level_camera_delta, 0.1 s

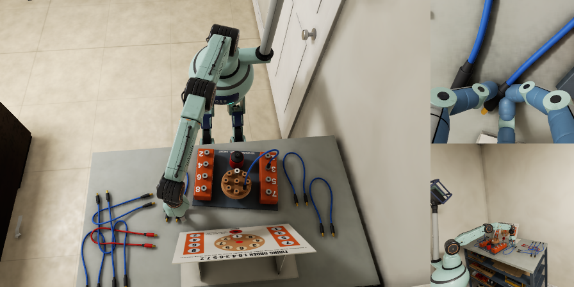R -145 1198 361, 0 100 0, 100 0 -4, 6, tips 0 -14 145, 8 8 144, -3 8 142. Base. Camera 1213, 0 87 49, 100 0 0

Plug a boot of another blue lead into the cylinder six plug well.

R498476504499502499531t500533476i466477464m528478468 B500500500
